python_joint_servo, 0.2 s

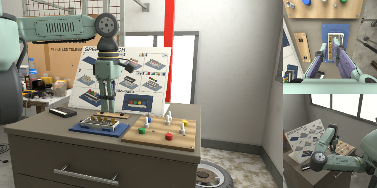R joints -69 103 75 126 72 93 21, 600 24 65, 2 0 -100, -98 -18 -2, 15. Torso joints 578. Base. Camera 81 -338 246, 88 42 -22, 44 -90 1
arm.servo_j([-1.208, 1.802, 1.314, 2.192, 1.249, 1.628, 0.369])
arm.gripper.move(0.015)
torso.move(0.578)
base.move(0.000, 0.000, 0.000)

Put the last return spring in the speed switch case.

arm.servo_j([-1.072, 1.825, 1.357, 2.063, 1.262, 1.627, 0.365])
arm.gripper.move(0.019)
